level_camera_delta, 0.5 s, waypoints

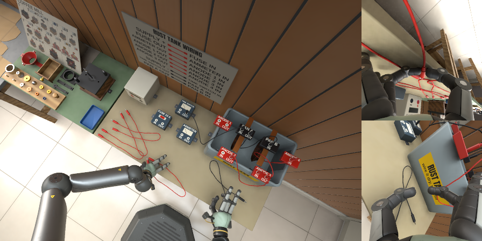R 174 1058 -66, 11 45 89, 53 -78 33, 22, tips 0 -21 129, 23 101 131, 0 19 131, -23 100 131. L -181 1209 86, -3 91 42, -96 8 -25, 7, tips 0 16 125, 23 -102 130, 0 -8 128, -23 -97 134. Base. Camera 1969, -1 96 27, 100 1 0

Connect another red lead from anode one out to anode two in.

R500500501500500500506t500496500i500502498m500504500r500503497 L501500499500500500493t500489497i500506505m500516490r500511508 B500500500
